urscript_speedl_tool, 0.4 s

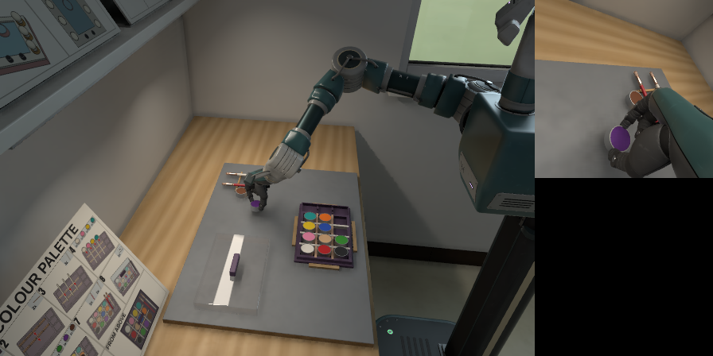R -25 746 938, -1 100 -1, -62 0 79, 17, tips 15 24 124, 14 69 125, 7 43 67, -9 40 60, -21 40 54. Base. Camera 798, 1 57 82, 100 -1 0

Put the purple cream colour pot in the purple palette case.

speedl(in_tool([-0.074, -0.133, -0.061, 0.00, 0.00, 0.00]), a=5)
rq_move(248)
set_thumb([0.000, 0.000, 0.000])
set_index([0.000, 0.000, 0.000])
set_middle([0.001, 0.000, -0.004])
set_ring([0.000, 0.002, -0.004])
set_little([-0.001, 0.002, -0.003])
set_base([0.000, 0.000, 0.000])
